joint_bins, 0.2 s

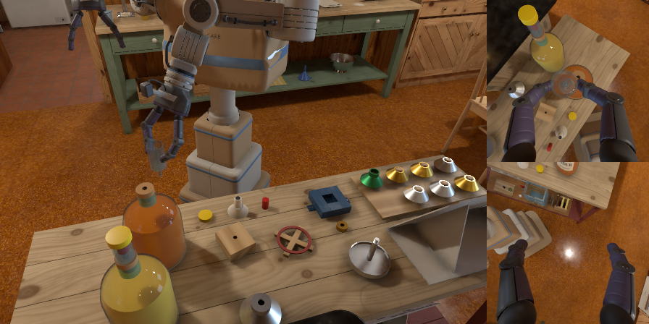R joints 6 132 28 139 -41 34 -152, 303 -262 1184, 32 29 -90, 83 -54 12, 126, tips 0 -74 146, 0 74 147. L joints 110 22 -95 82 -73 -10 -129, 576 171 1107, 56 -9 -82, -16 -99 0, 29, tips 0 20 145, 0 -26 146. Torso joints 539. Base. Camera 1010 607 1549, -69 -36 -63, -46 89 1

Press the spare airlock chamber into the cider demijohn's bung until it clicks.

128 128 128 128 128 128 128 255 128 128 128 128 128 128 123 109 124 100 136 132 117 28 128 128 128 128 128 128 128 128 128 128
